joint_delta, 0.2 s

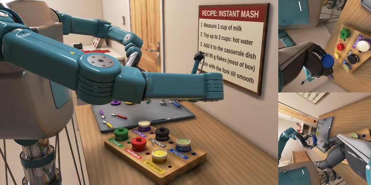R joints 72 26 -74 47 139 -94 24, 460 -100 280, -84 54 4, 39 66 -64, 54, tips 16 11 125, 23 82 126, 6 79 125. L joints 77 57 -89 116 113 -37 -118, 422 90 235, 59 -50 -63, 72 69 13, 49, tips 15 -16 124, 24 -80 125, 6 -80 125. Torso joints 384. Base. Camera 394 -923 530, 1 95 -31, 100 -2 -5

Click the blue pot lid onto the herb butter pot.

R459473500517528542599492t500504500i500495500m500496500 L444501544502563474342485t501488498i500506499m500508498
